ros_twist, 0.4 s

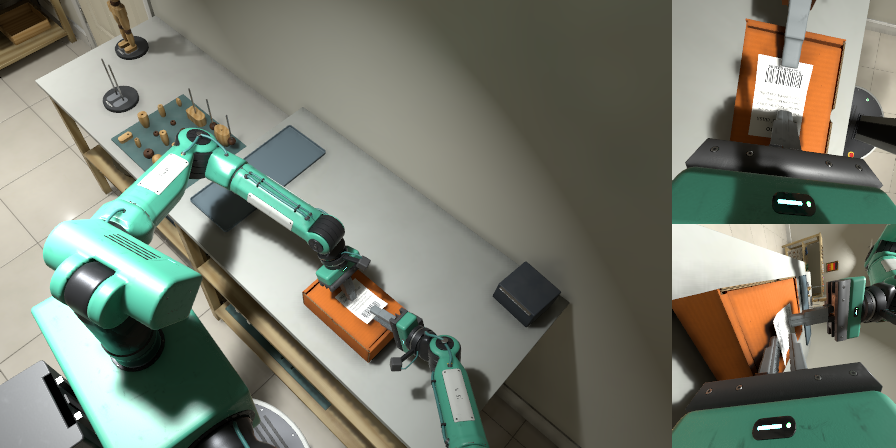R 536 -34 93, -13 93 -34, -4 34 94, 14. L 520 47 87, 5 -42 -90, -99 -12 0, 0. Base. Camera 88 -427 1380, 35 43 -83, 78 -62 0

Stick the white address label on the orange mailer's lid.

right_twist: {linear: {x: 0.023, y: -0.164, z: 0.070}, angular: {x: -0.01, y: 0.00, z: -0.01}}
right_gripper: {position: 0.014}
left_twist: {linear: {x: 0.000, y: 0.000, z: 0.012}, angular: {x: 0.00, y: 0.00, z: 0.00}}
left_gripper: {position: 0.001}
cmd_vel: {linear: {x: 0.000, y: 0.000}, angular: {z: 0.000}}
